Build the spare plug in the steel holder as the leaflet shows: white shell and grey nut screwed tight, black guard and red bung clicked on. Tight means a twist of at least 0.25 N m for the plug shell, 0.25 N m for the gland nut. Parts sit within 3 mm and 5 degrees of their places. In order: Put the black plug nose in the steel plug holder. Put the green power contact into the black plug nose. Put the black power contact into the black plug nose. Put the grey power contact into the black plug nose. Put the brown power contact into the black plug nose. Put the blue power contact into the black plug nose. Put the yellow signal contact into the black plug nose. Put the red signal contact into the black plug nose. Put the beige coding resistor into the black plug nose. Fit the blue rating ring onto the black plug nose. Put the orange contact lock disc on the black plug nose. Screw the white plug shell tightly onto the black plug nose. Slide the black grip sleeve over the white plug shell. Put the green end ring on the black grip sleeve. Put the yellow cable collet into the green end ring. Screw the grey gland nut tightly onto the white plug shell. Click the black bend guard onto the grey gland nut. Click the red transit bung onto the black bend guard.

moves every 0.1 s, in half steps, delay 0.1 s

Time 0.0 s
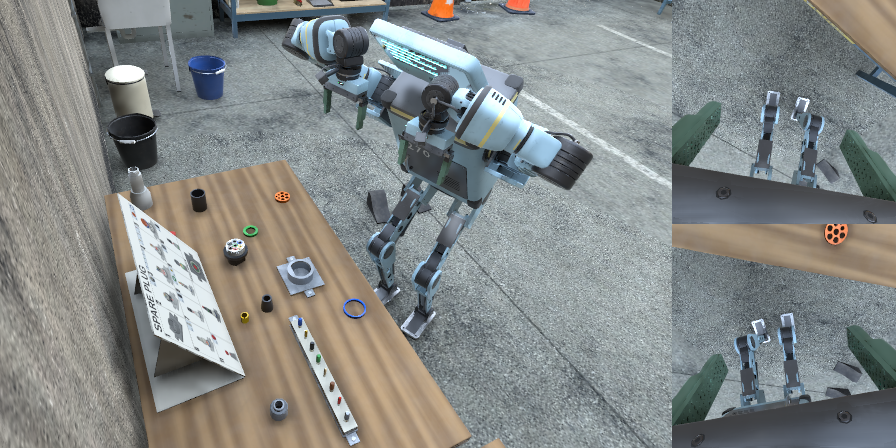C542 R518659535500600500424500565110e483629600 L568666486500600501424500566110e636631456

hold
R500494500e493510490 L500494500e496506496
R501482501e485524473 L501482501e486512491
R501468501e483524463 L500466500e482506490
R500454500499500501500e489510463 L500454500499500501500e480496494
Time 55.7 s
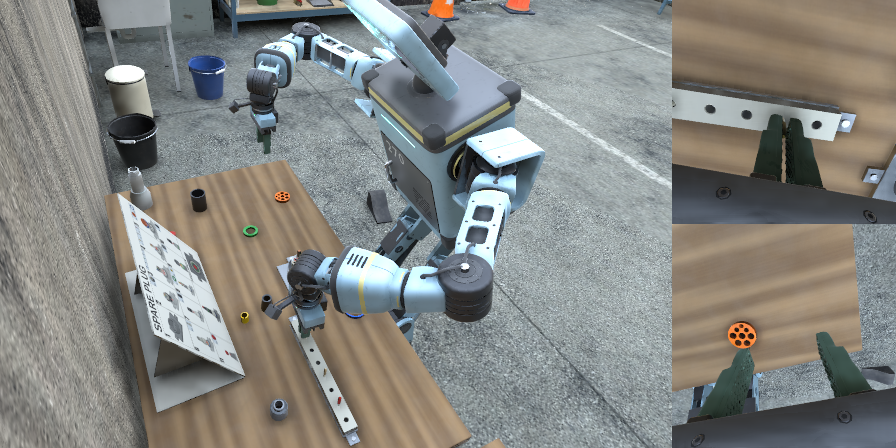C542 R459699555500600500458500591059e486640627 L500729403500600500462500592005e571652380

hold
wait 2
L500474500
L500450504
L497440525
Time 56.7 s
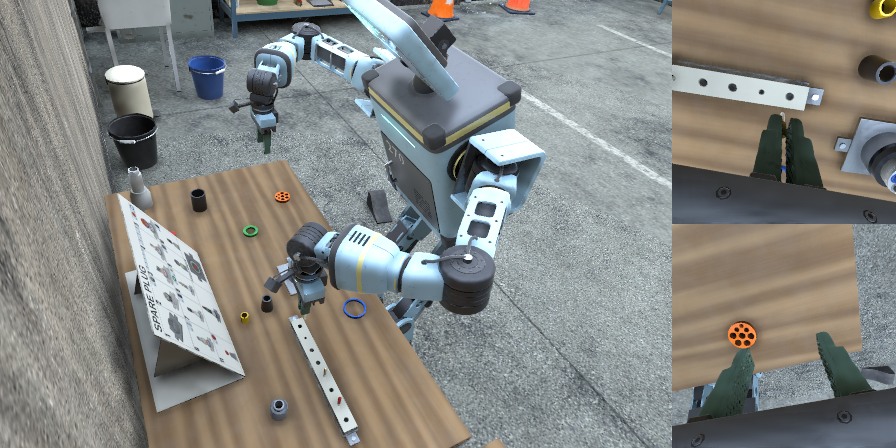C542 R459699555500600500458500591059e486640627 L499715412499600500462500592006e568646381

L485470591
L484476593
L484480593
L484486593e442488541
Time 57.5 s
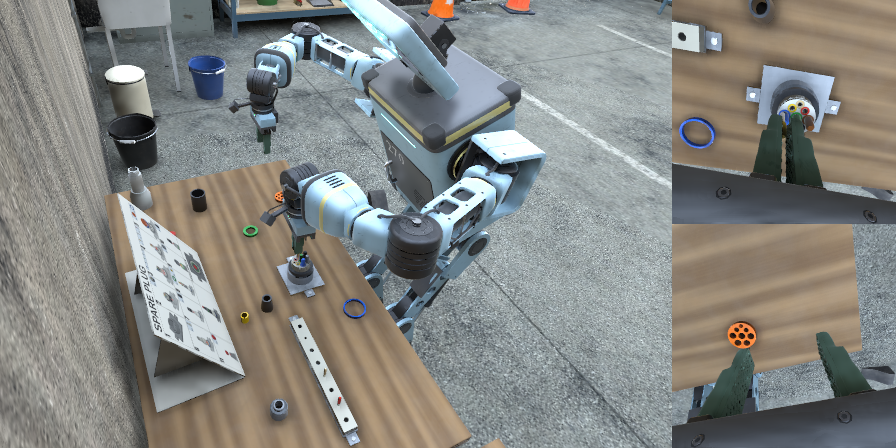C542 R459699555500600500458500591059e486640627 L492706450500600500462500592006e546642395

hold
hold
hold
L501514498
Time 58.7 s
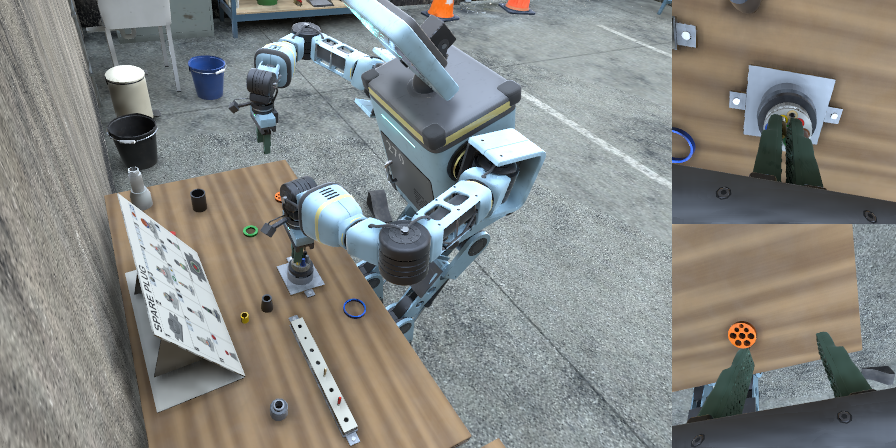C542 R459699555500600500458500591059e486640627 L492718452500600500462500592006e545649397

L500504500
hold
hold
L500502500500500500510
L500502500500500500505
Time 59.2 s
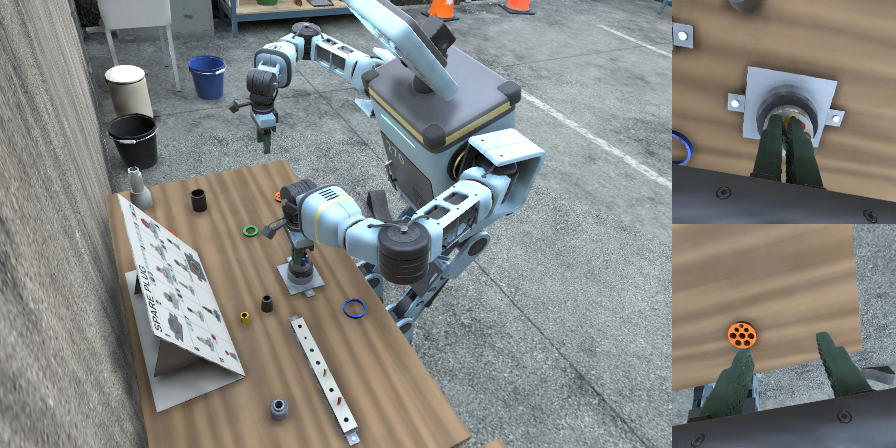C542 R459699555500600500458500591059e486640627 L492720452500600500462500592006e544649397

L500500500
hold
hold
hold
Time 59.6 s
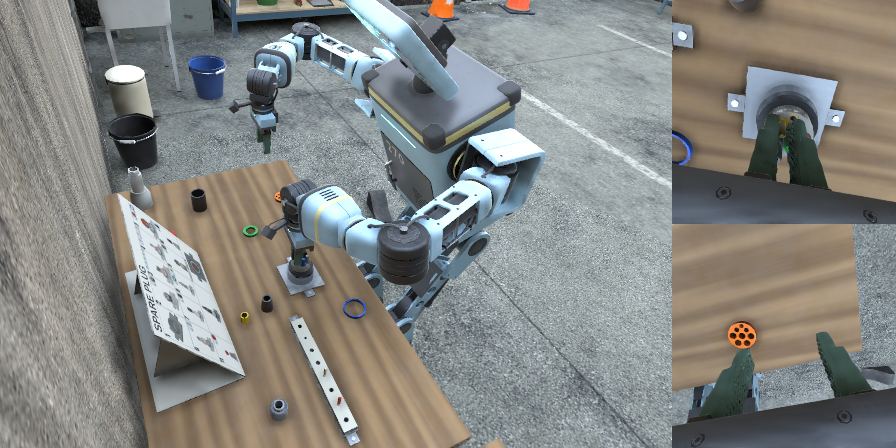C542 R459699555500600500458500591059e486640627 L492720452500600500462500592011e544649397

hold
hold
L500480500
L502462494
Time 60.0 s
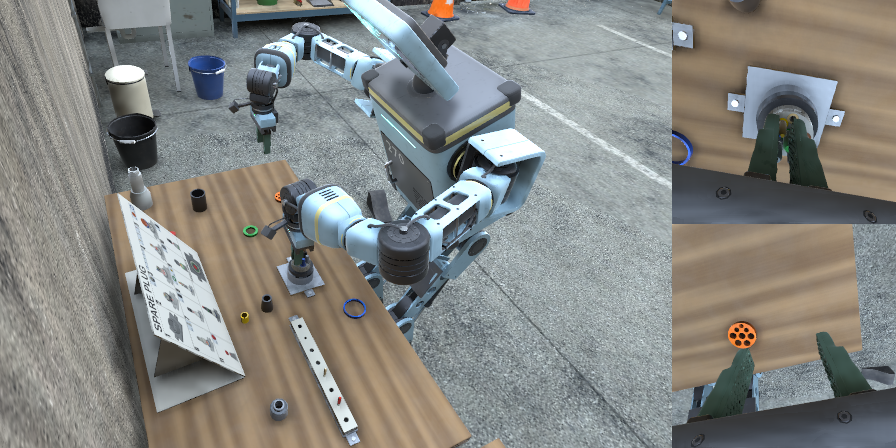C542 R459699555500600500458500591059e486640627 L492720452500600500462500592011e544649397

L511462468500504500500
L519474437500508500503
L526486414500510500500
L531496402500512500500e571492451
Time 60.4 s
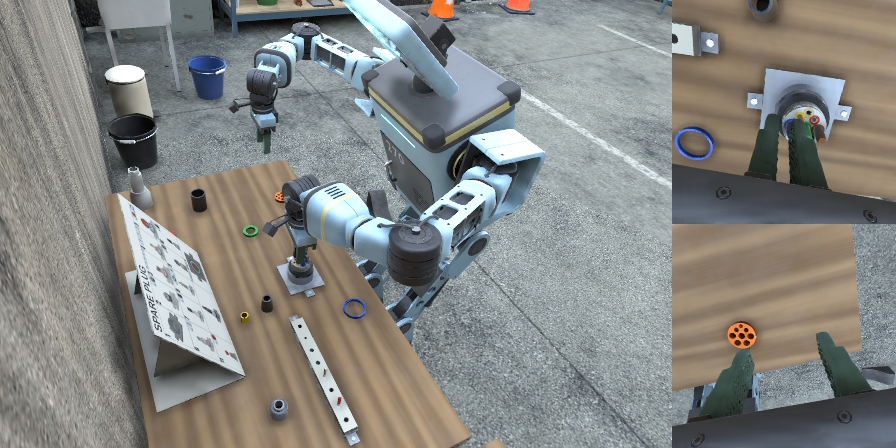C542 R458699555500600499458500591059e486640627 L495713445500600500464500593011e550645392

L532504399498512499500e572494456
L532508399498510499500e571500462
L532510399501510498500e572504466
L530510398501512498503e570504472
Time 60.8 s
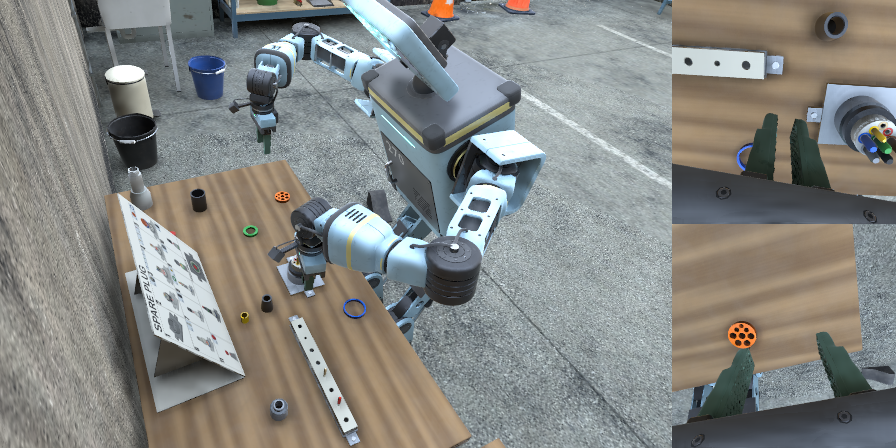C542 R459699555500600500458500591059e486640627 L501713423500600500473500596014e566645382

L532514399500512500500e563506478
L530512398498510499500e564504480
L532514399498510499500e555506486
L530514400500512500500e552504489
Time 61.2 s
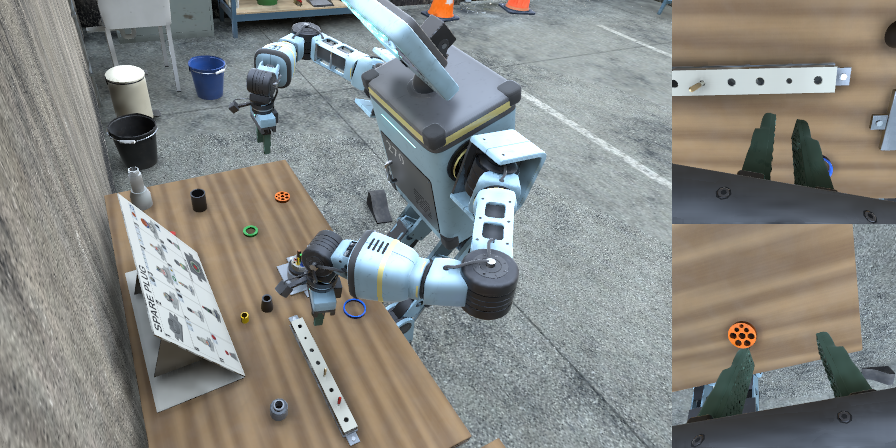C542 R459699555500600500458500591059e486640627 L508715401500600500481500598017e580646377

L530518400500512500500e544506492
L531520401500512500504e537506493
L531520402498512499500
L528522408498510499500
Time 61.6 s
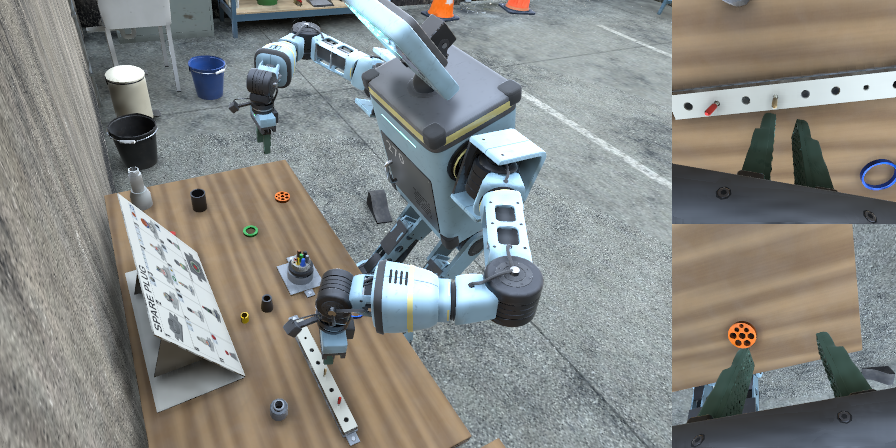C542 R458699555500600500458500591059e486640627 L515719379500600501490499599018e590647375

L520520430499508502500
L513520458
L506510481498502499500
L502502494
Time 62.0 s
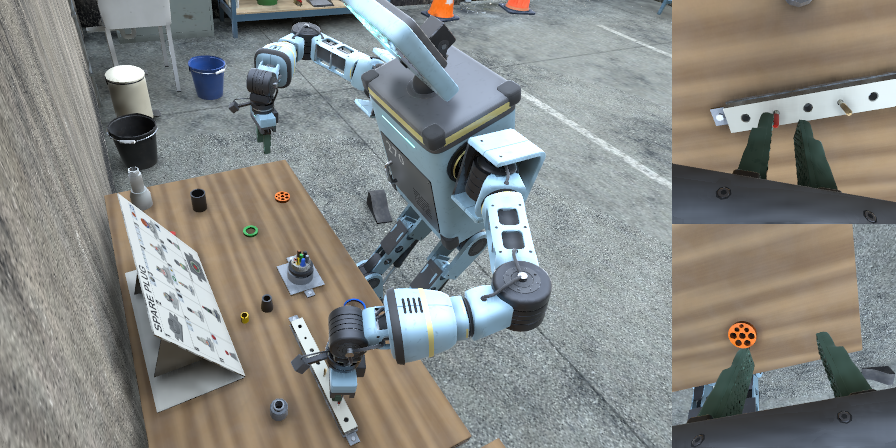C542 R459699555500600500458500591059e486640627 L520724363500600501496499600021e594649375

hold
L500500500
L500502500500500500497
L500510500500500500497
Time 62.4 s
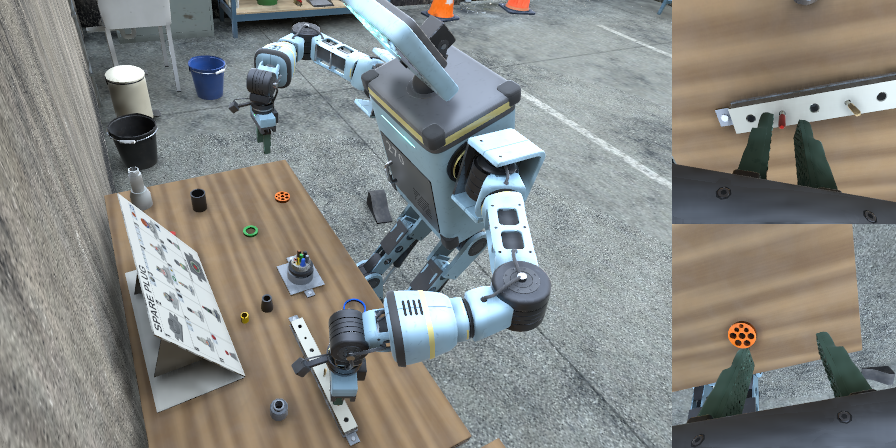C542 R459699555500600500458500591059e486640627 L520724362500600500496500600021e593649375

L500516500500500500497
L500520500500500500497
L500518500500500500497
L500512500500500500497
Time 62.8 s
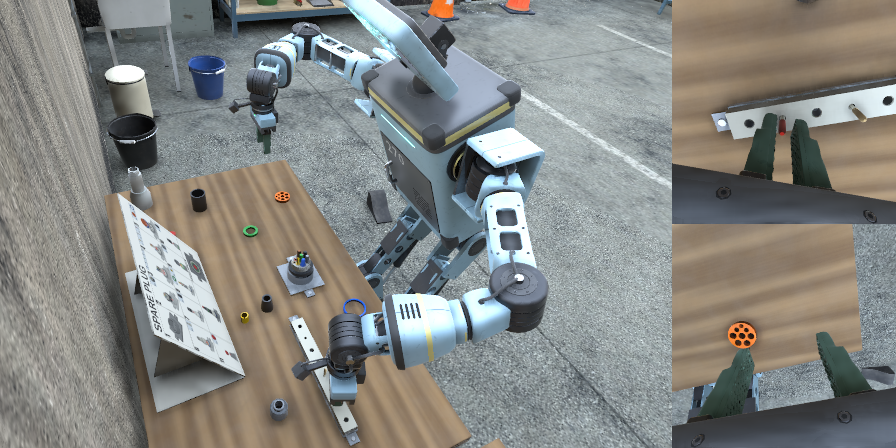C542 R459699555500600500458500591059e486640627 L520728362500600500496500600014e593650375

hold
hold
L499498502500500500497
hold
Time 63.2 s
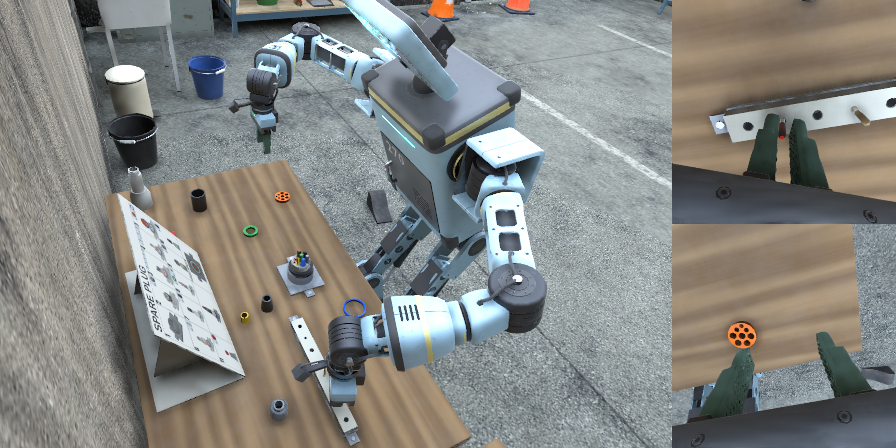C542 R459699555500600500458500591059e486640627 L520729362500600500496500600008e593651375

L500500500500500500497
hold
hold
hold
L500476500
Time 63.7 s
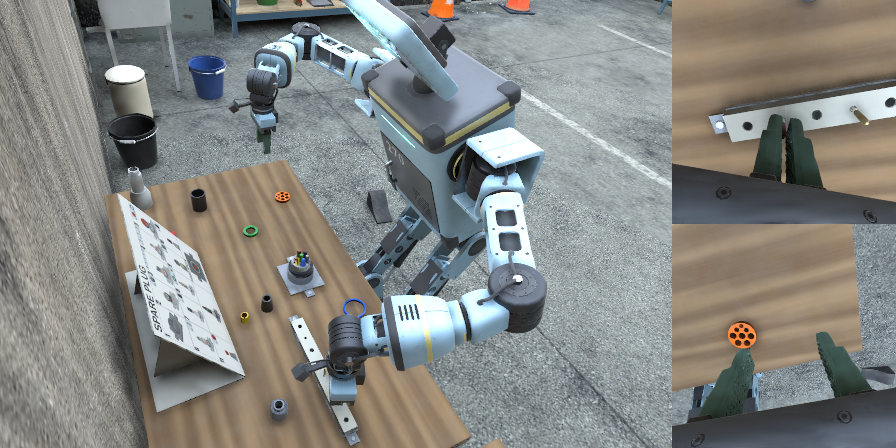C542 R459699555500600500458500591059e486640627 L520728363500600500496500600006e593651375

L500450506500500500506
L489444532e504476500
L480454565e491478501
L470462589e480484503
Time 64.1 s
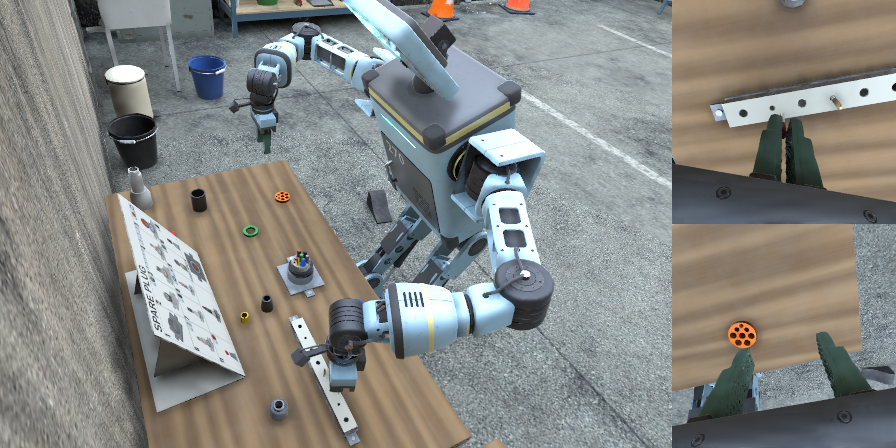C542 R459699555500600500458500591059e486640627 L519719367500600500496500600006e594648375

L469470599e471490503
L465476602e461490506
L467480603e451492508
L466480605e448490511
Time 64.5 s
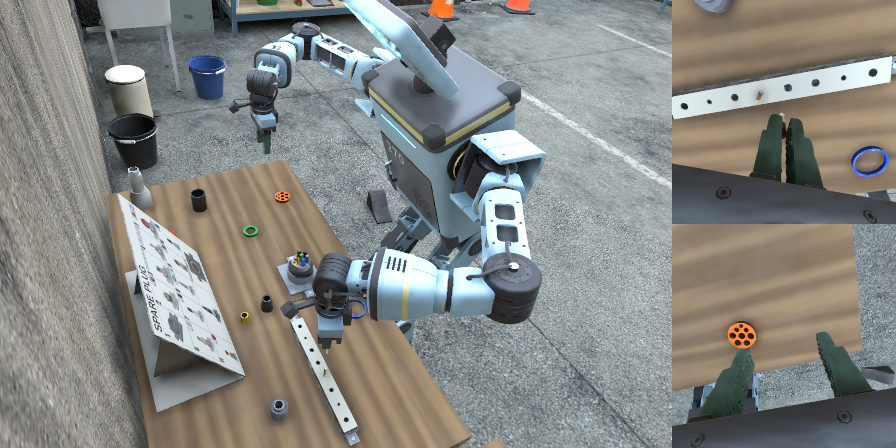C542 R459699555500600500458500591059e486640627 L512713389500600500496500600006e588645375

L468484606e445492514
L466484607e436492520
L466488605e430494524
L464486604e428492529
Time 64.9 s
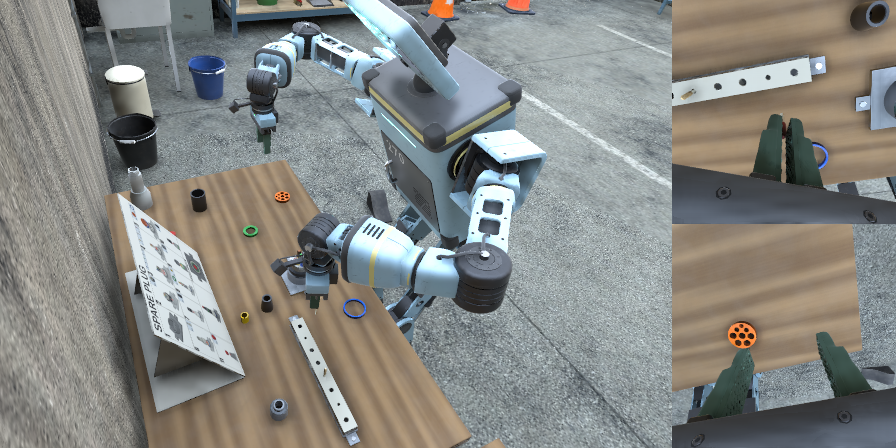C542 R459699555500600500458500591059e486639627 L504709413500600500496500600006e575643379

L466486605e428492534
L466488607e425494541
L466494605e426496545
L464492604e425498552
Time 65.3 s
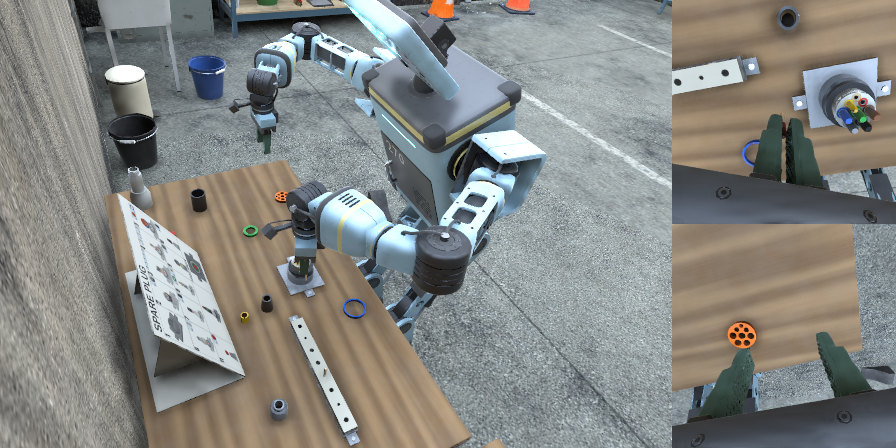C542 R459699555500600500458500591059e486640627 L497706436500600500496500600006e558642387

L469496599e430498556
L475502578
L484506552
L493508523
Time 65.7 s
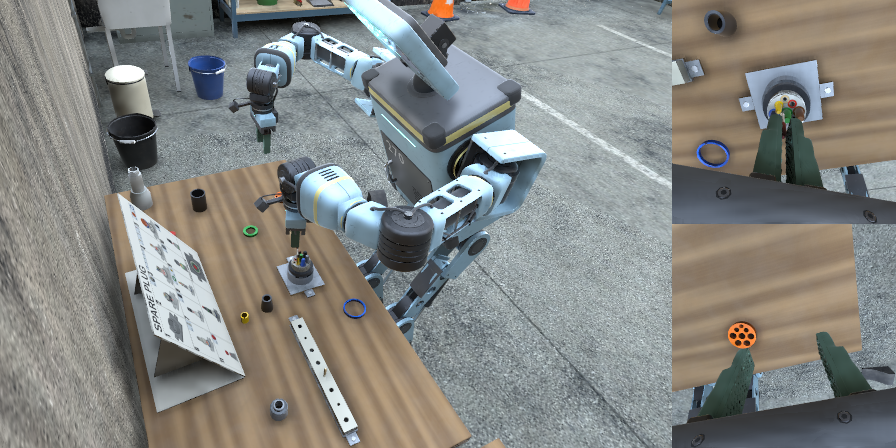C542 R458699555500600500458500591059e486639627 L491706455500600500496500600006e544641398

hold
hold
hold
L500514500
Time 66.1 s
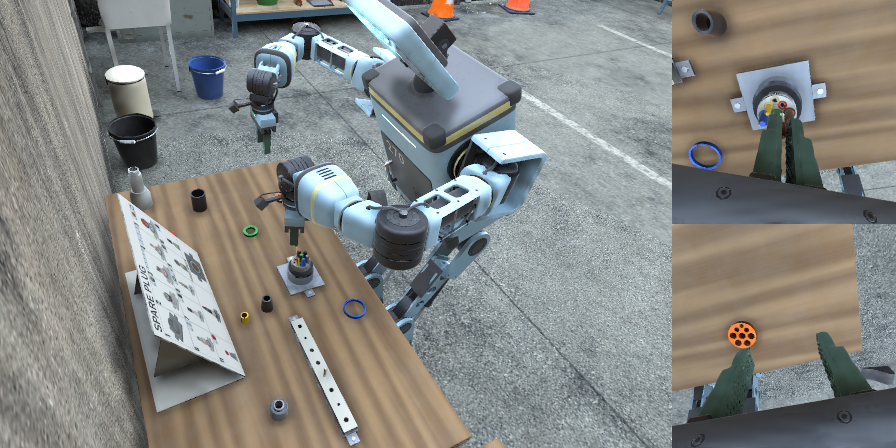C542 R459699555500600500458500591059e486639627 L490707457500600500496500600006e542642400

L502528501
L502534501
L502530501
L500528500
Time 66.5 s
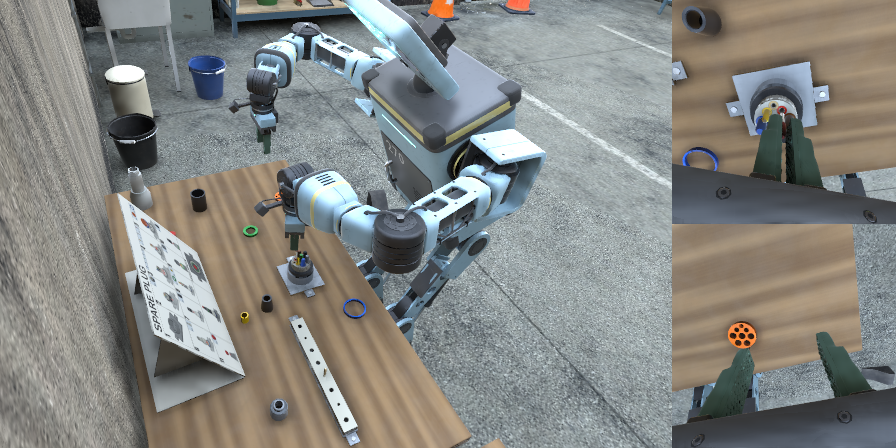C542 R459699555500600500458500591059e486639627 L490712457500600500496500600006e541645400

L500526500
L500528500
L500524500
L500514500
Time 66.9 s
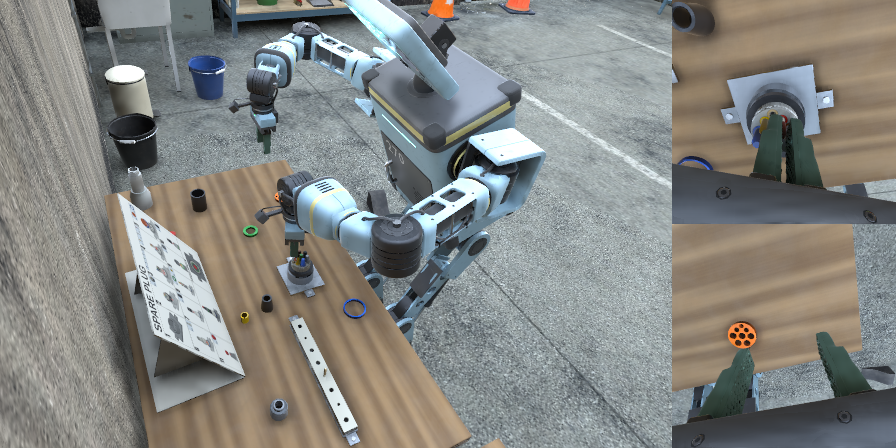C542 R459699555500600500458500591059e486639627 L490718457500600500496500600006e541648400

hold
hold
hold
L500502500500500500510
L500502500500500500504
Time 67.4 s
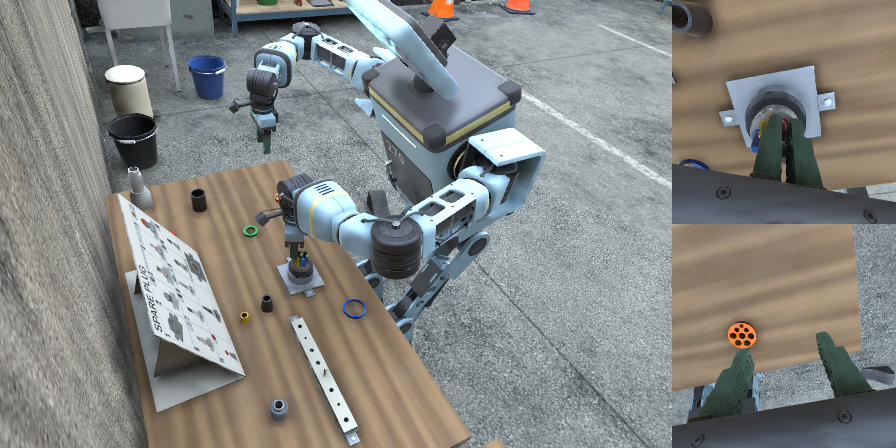C542 R459699555500600500458500591059e486639627 L490719457500600500496500600006e541649401

hold
hold
hold
hold
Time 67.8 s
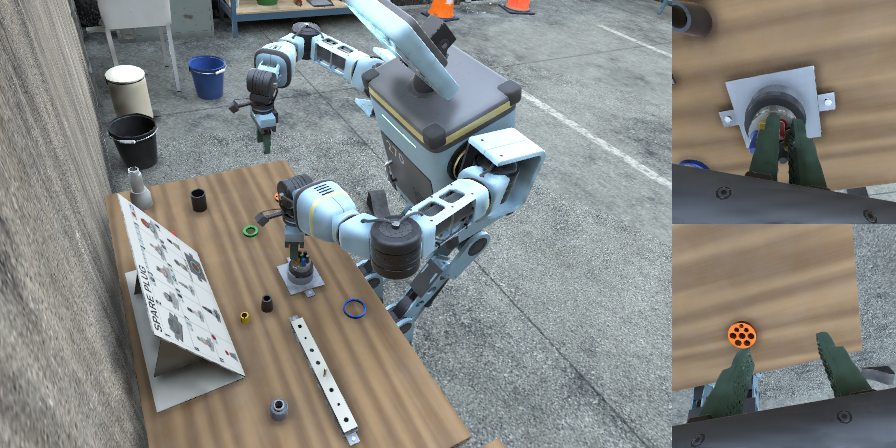C542 R459699555500600500458500591059e486639627 L490719457500600500496500600010e541649401

hold
hold
hold
L500480500e501482498
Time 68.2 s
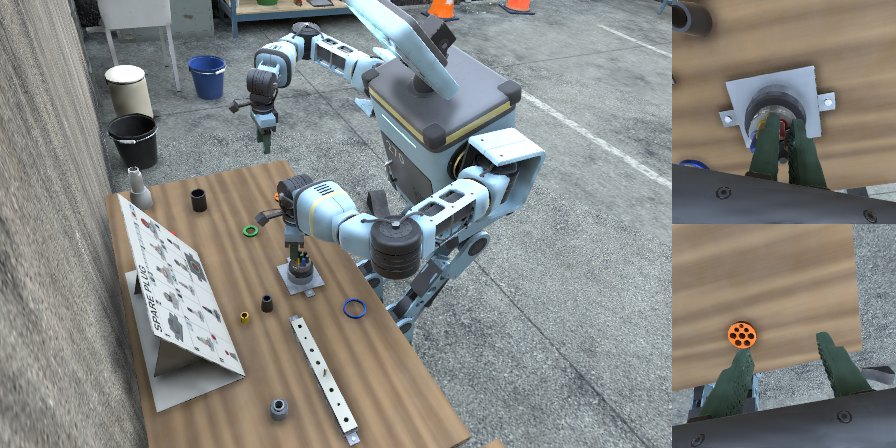C542 R459699555500600500458500591059e486639627 L490719457500600500496500600010e541649401

L501462496500500500504
L510462470500496500500
L519472437500492500500
L525486411500488500500
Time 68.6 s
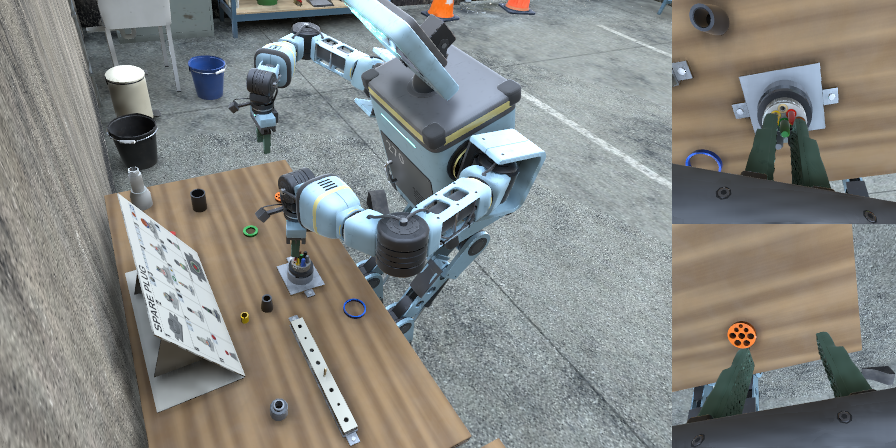C542 R458699555500600499458500591059e486640627 L492713452500600500494500600014e543645398

L527498401500488500500e569494446
L530508398500488500500e569498452
L528510399500486500500e572502456
L528512399500486500500e566504464
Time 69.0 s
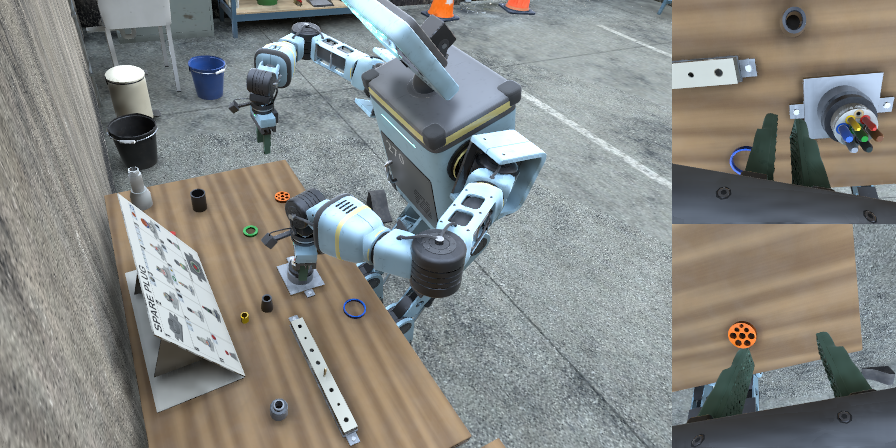C542 R459699555500600499458500591059e486640627 L498713431500600500485500599014e557644387

L528514397500488500503e567506469
L530516398500488500500e565508472
L530518400500488500500e558508478
L527518401500488500500e550506483
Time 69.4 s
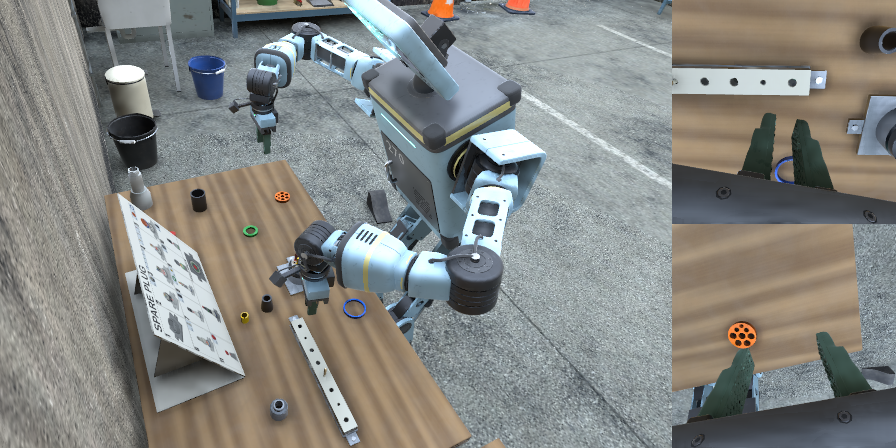C542 R459699555500600500458500591059e486640627 L504716408500600500475500597017e572645380

L528520399500486500503
L529524402498486499500
L525524406498488499500
L519524430500492500500
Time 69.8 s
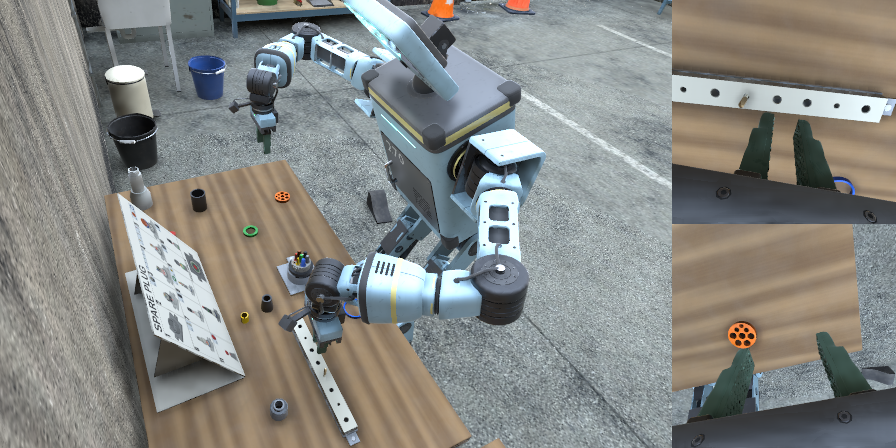C542 R459699555500600500458500591059e486640627 L510721386500600500466500594020e584647376

L513520458500494500500
L506512481
hold
hold
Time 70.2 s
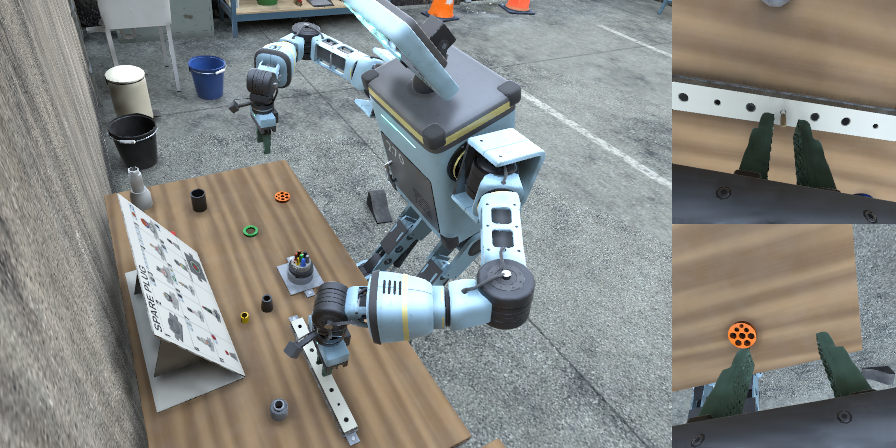C542 R459699555500600500458500591059e486640627 L513724378500600500462500593020e587649376

hold
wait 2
L498508499500500500496
L498518499
L498522499500500500497
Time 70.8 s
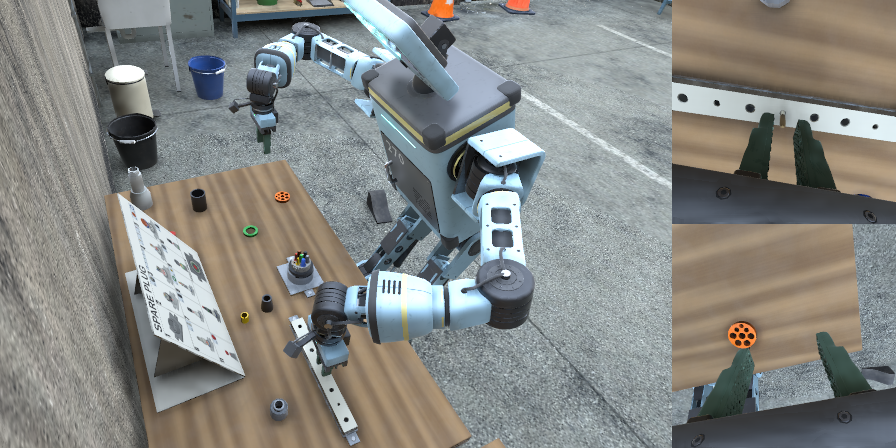C542 R459699555500600500458500591059e486640627 L512725378500600500462500593016e587650376

L500518500
L500510500
hold
L500500500
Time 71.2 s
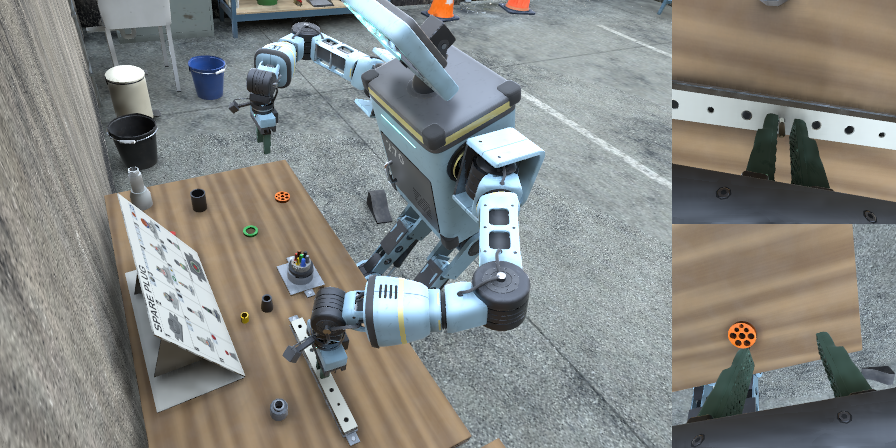C542 R459699555500600500458500591059e486640627 L512728378500600500462500593013e586651376

L500500500500500500497
hold
L500500500500500500497
hold
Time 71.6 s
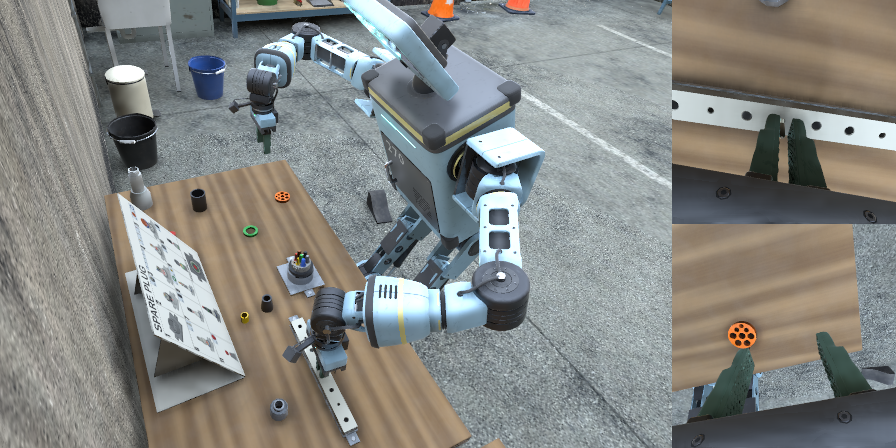C542 R459699555500600500458500591059e486640627 L512728378500600500462500593010e586651376

L500500500500500500497
hold
hold
L500500500500500500506
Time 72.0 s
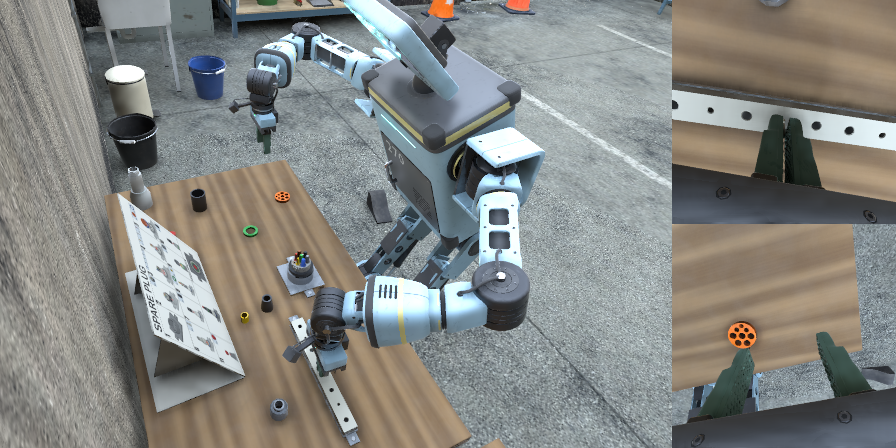C542 R459699555500600500458500591059e486640627 L512728378500600500462500593004e586651376

hold
hold
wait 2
L500476500e503484499
L500450506
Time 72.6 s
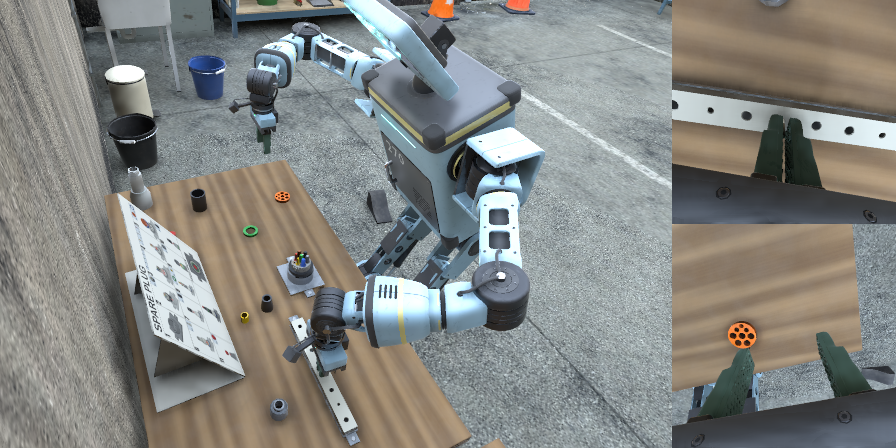C542 R459699555500600500458500591059e486640627 L512728378500600500462500593005e586651376

L492444529
L484452556
L475460578
L472468590e462484508
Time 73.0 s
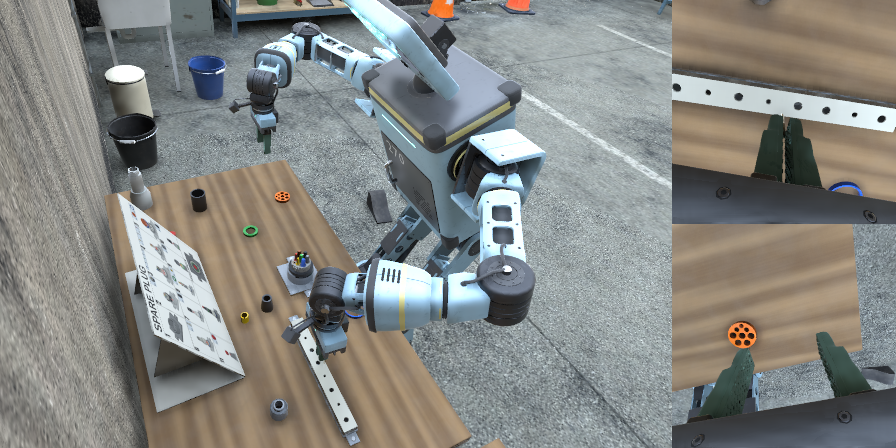C542 R459699555500600500458500591059e486640627 L510718384500600500462500593005e585647376

L470474596e454484512
L472476596e448488516
L471478598e445490519
L469482598e442490522
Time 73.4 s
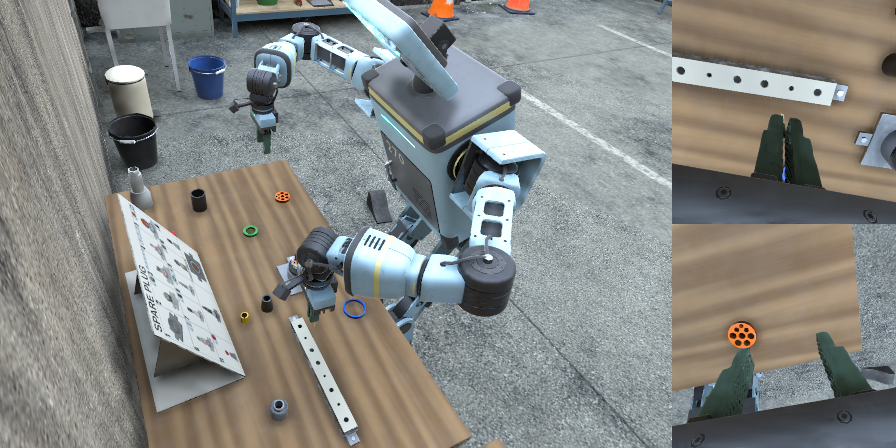C542 R459699555500600500458500591059e486640627 L504711405500600500462500593005e575644379

L469484598e438492527
L470484596e435492532
L471486598e433492538
L471488598e433492542
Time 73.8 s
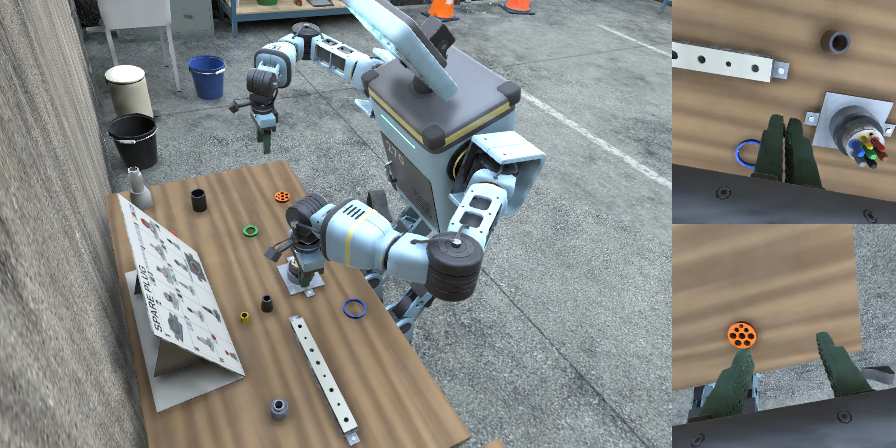C542 R459699555500600500458500591059e486640627 L498708426500600500462500593005e561642385

L470490596
L470494589
L479502569
L487506544
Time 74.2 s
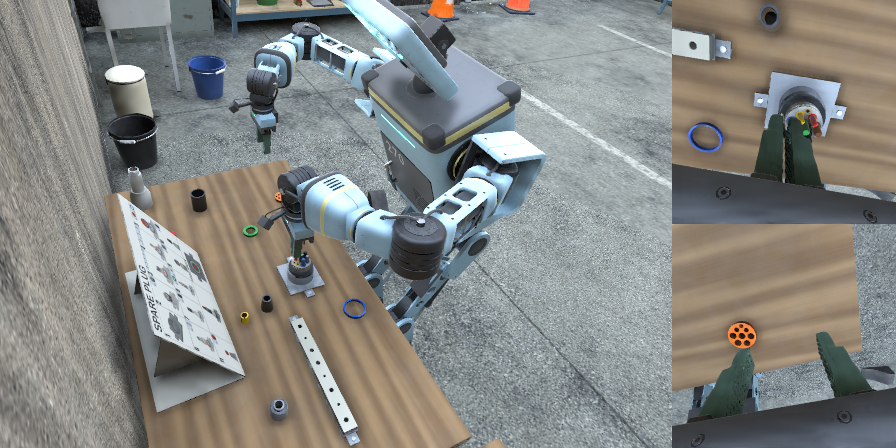C542 R459699555500600500458500591059e486640627 L491705447500600500462500593005e547641395

L494506519
hold
L500500500
hold
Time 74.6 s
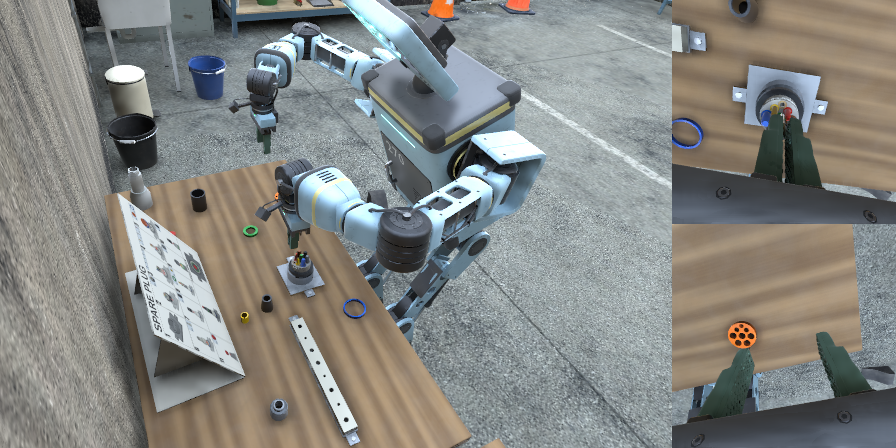C542 R459699555500600500458500591059e486640627 L490706453500600500462500593005e543642398

L500502500
L502516501
L502530501
L499532502
L499530502e497508503
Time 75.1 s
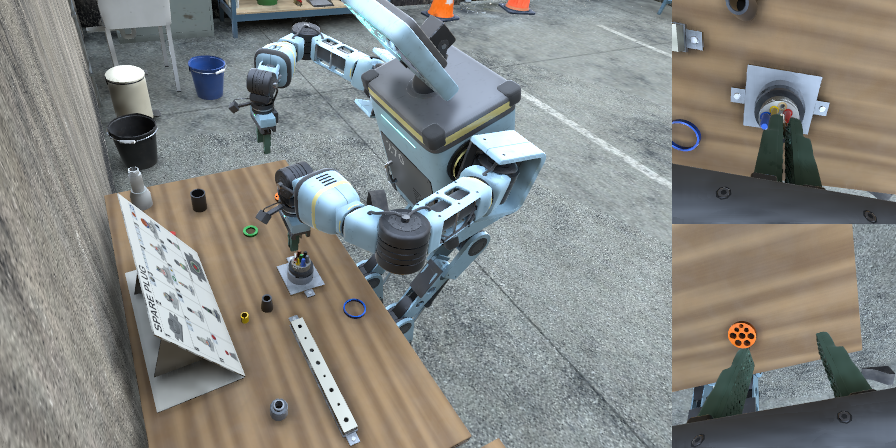C542 R459699555500600500458500591059e486640627 L490710453500600500462500593005e543644399

L502528501
L500526500
L501534498500500500506
L501538498500500500506
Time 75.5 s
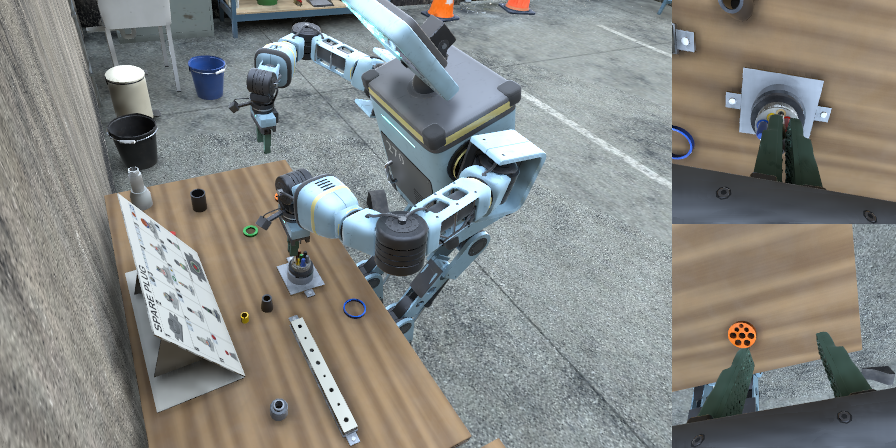C542 R459699555500600499458500591059e486640627 L490714454500600500462500593006e542645399

L501526498
hold
hold
hold
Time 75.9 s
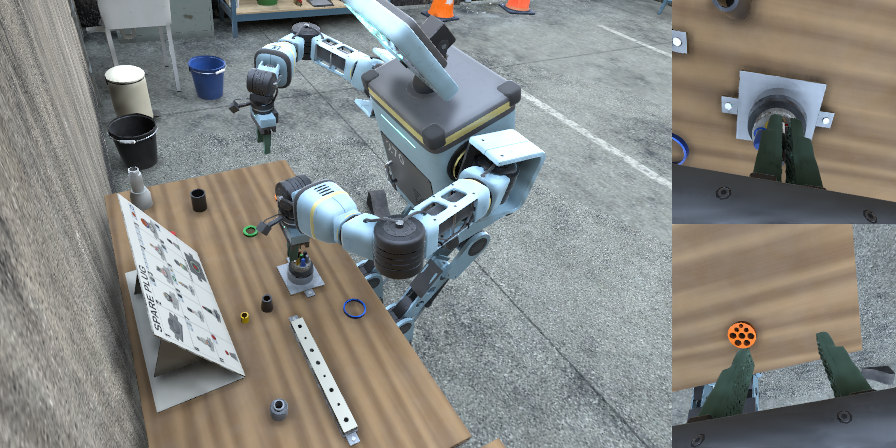C542 R459699555500600500458500591059e486640627 L490718454500600500462500593005e542647399

hold
hold
hold
hold
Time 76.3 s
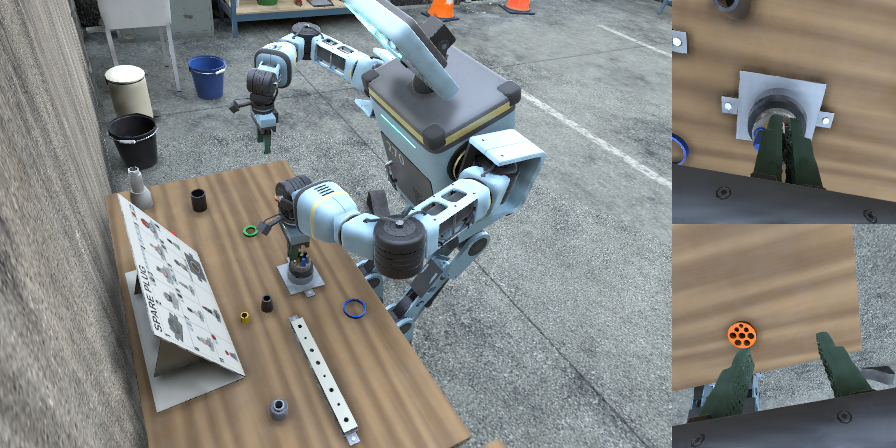C542 R459699555500600500458500591059e486640627 L490718454500600500462500593005e542647399

hold
hold
hold
hold
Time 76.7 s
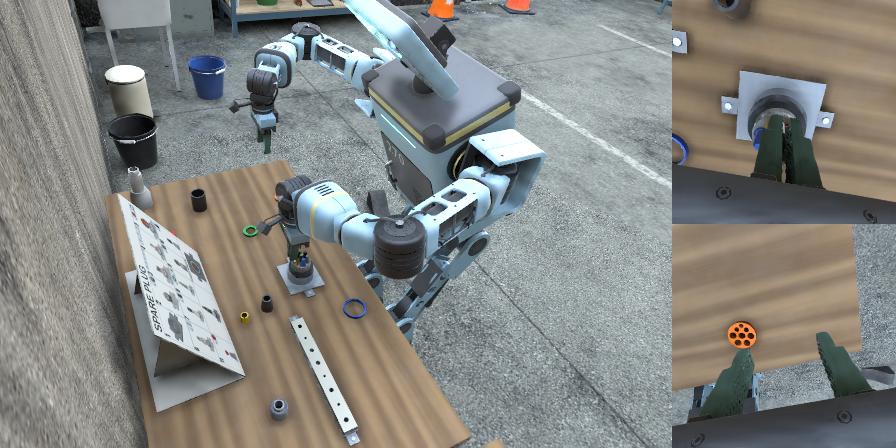C542 R459699555500600500458500591059e486640627 L490718454500600500462500593005e542647399

hold
hold
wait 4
L503502499
L501496498
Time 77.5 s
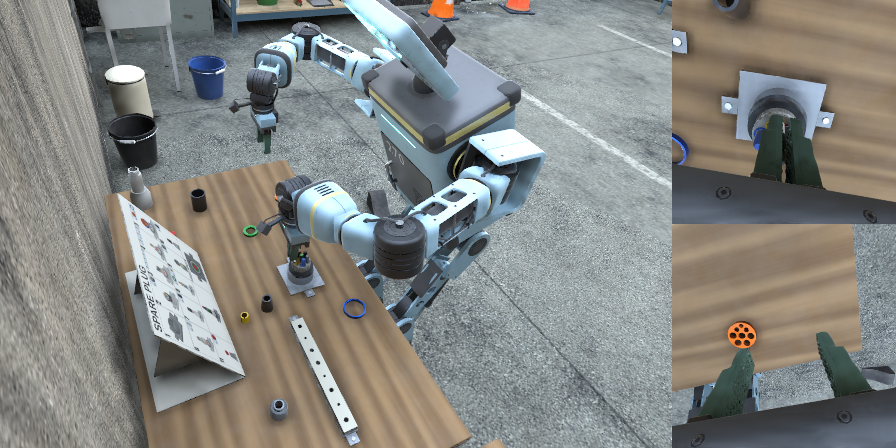C542 R459699555500600500458500591059e486640627 L490718454500600500462500593005e542647399

hold
L499496497
hold
hold
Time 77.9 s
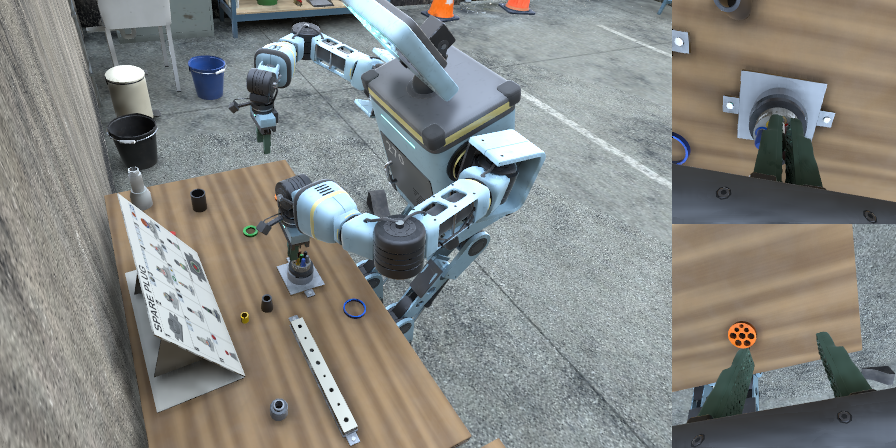C542 R459699555500600500458500591059e486640627 L490718453500600500462500593005e542647399

hold
hold
hold
L498500499
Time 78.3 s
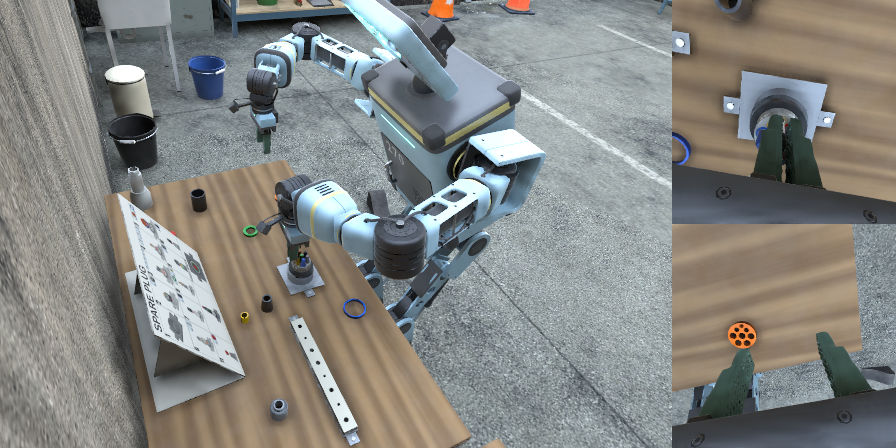C542 R459699555500600500458500591059e486640627 L490717453500600500462500593005e542647399

L497500497
L499504497
L500506500
L500508500
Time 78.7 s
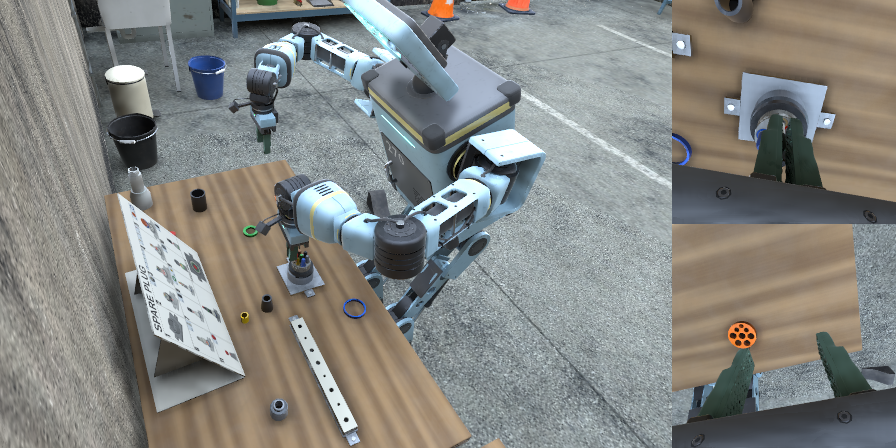C542 R459699555500600500458500591059e486640627 L489718453500600500462500593005e542647399

L500508500
hold
hold
hold
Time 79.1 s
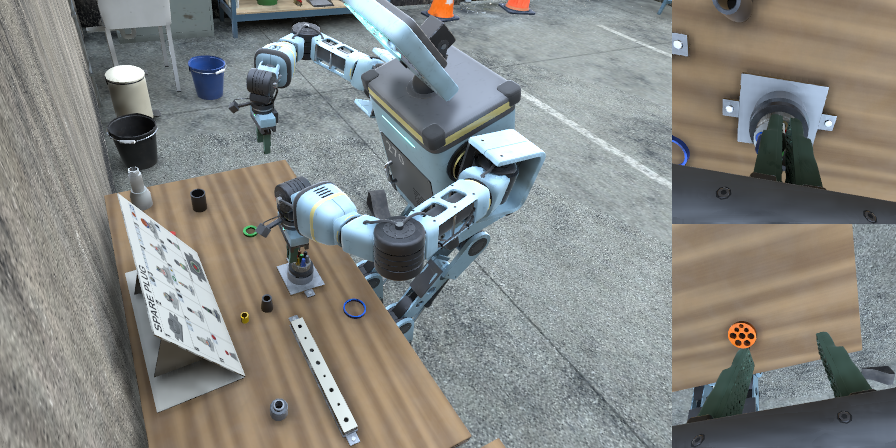C542 R459699555500600500458500591059e486640627 L489719453500600500462500593005e542648399

hold
L500506500
L500512500
L500514500
L500512500
L500508500
